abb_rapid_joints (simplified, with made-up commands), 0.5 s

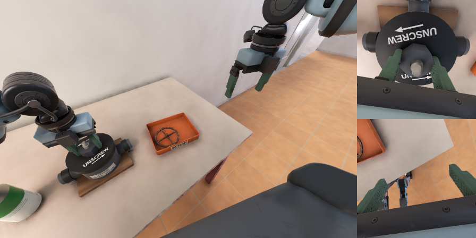R joints 2 129 39 106 123 -83 37, 468 -337 249, 0 0 -100, 0 -100 0, 110. L joints 129 43 -93 108 -85 90 -107, 497 192 119, 0 0 -100, 14 -99 0, 50. Torso joints 341. Base. Camera 212 -26 464, 66 -22 -72, -31 -95 0
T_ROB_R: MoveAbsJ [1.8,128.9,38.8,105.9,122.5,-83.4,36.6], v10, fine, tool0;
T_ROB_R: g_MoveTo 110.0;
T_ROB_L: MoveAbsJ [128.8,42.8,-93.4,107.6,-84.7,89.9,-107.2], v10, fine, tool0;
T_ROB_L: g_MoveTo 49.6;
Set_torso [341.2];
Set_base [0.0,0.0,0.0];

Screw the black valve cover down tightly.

T_ROB_R: MoveAbsJ [2.0,128.9,38.9,106.0,122.5,-83.6,36.7], v10, fine, tool0;
T_ROB_L: MoveAbsJ [128.4,43.0,-92.5,107.9,-84.7,90.5,-123.3], v10, fine, tool0;
T_ROB_L: g_MoveTo 42.2;
Set_base [0.1,0.1,0.0];
